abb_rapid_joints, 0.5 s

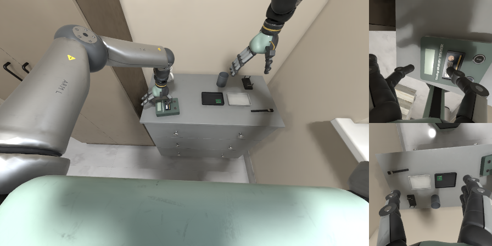R joints 125 28 -124 75 -83 33 40, 617 -267 312, 0 0 -100, 0 100 0, 126, tips 0 -75 145, 23 74 147, 0 74 147, -23 74 147. L joints 99 8 -131 65 -68 19 -113, 627 176 60, -3 20 -98, 17 -96 -21, 66, tips 0 43 141, 23 -102 129, 0 -41 142, -23 -102 129. Torso joints 760. Camera 126 2 652, 52 2 -85, 4 -100 0
T_ROB_R: MoveAbsJ [124.9,28.3,-123.9,75.1,-83.3,33.0,39.6], vmax, fine, tool0;
T_ROB_R: g_MoveTo 126.1;
T_ROB_R: Set_thumb [0.0,-75.3,145.1];
T_ROB_R: Set_index [23.0,73.6,146.7];
T_ROB_R: Set_middle [0.0,73.6,146.7];
T_ROB_R: Set_ring [-23.0,73.6,146.7];
T_ROB_L: MoveAbsJ [99.1,7.9,-130.9,65.1,-68.0,19.4,-113.1], vmax, fine, tool0;
T_ROB_L: g_MoveTo 66.2;
T_ROB_L: Set_thumb [0.0,42.7,140.9];
T_ROB_L: Set_index [23.0,-102.1,129.4];
T_ROB_L: Set_middle [0.0,-41.2,142.3];
T_ROB_L: Set_ring [-23.0,-102.2,129.1];
Set_torso [760.1];

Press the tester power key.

T_ROB_L: MoveAbsJ [99.4,4.3,-128.6,66.9,-70.0,18.8,-108.8], vmax, fine, tool0;
T_ROB_L: g_MoveTo 66.4;
T_ROB_L: Set_thumb [0.0,43.0,141.0];
T_ROB_L: Set_index [23.0,-102.2,129.2];
T_ROB_L: Set_middle [0.0,-40.6,141.7];
T_ROB_L: Set_ring [-23.0,-102.4,129.7];
